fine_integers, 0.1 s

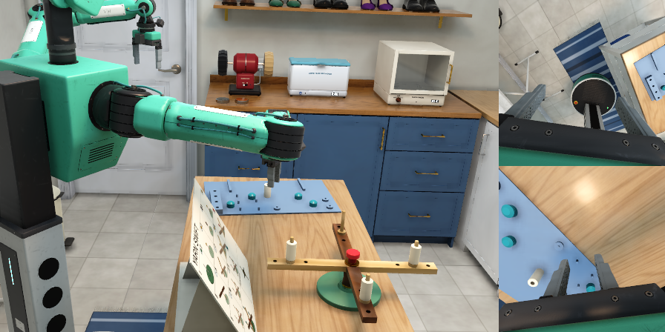R 518 -393 137, 0 0 -100, -98 -21 0, 40. L 568 251 431, 0 0 -100, 0 -100 0, 110. Base. Camera -814 -1265 818, 75 55 -37, 60 -80 4
51758,-39263,13743,24454,-19658,2,3960,56848,25114,43074,-31388,-14,-54,11000,0,0,0

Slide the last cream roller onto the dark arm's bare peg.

55742,-35667,12547,24483,-19673,48,3960,56838,25091,43090,-31389,-15,-45,11000,0,2,-3
